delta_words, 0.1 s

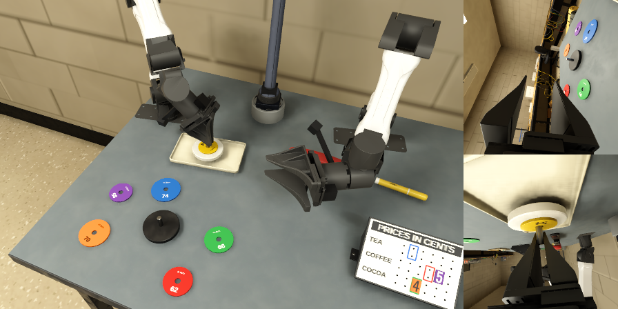R -66 663 678, 67 71 -24, 32 3 95, 9. L 79 555 496, -100 0 -10, 0 100 1, 44. Camera 711, 0 72 69, 100 1 0

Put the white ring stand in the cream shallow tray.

R left 2 down 9 away 2 tipaway 1 close 9 L right 0 tipaway 0
